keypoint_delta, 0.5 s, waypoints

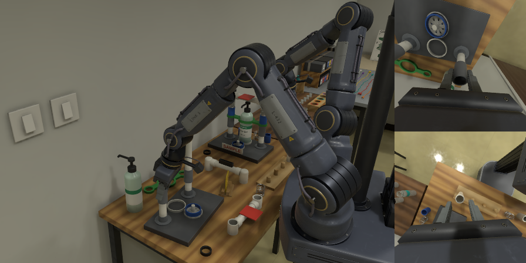R 407 562 1357, 26 97 -3, -10 0 -99, 41. L -103 659 935, -25 96 10, -35 0 -94, 32. Base. Camera 791, 1 43 90, 100 -1 0

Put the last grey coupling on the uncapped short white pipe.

R515553499496500472502501530 L499518499495500488507499516 B500500500
